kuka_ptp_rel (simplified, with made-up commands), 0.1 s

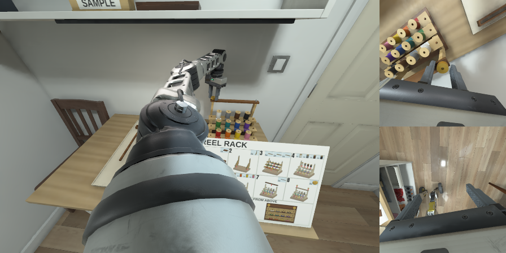R joints 97 71 -91 114 -86 94 -136, 386 -315 264, 0 0 -100, 0 -100 0, 110. L joints 70 80 -58 37 78 -95 166, 308 730 237, 1 1 -100, -51 86 0, 36. Torso joints 483. Base. Head 80 39. Camera 55 84 567, 13 77 -63, 98 -17 0

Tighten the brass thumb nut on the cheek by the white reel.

L: PTP_REL {A1 -0.28, A2 0.11, A3 0.28, A4 0.09, A5 0.11, A6 0.01, A7 -9.09}
L: GRIP(0.2)
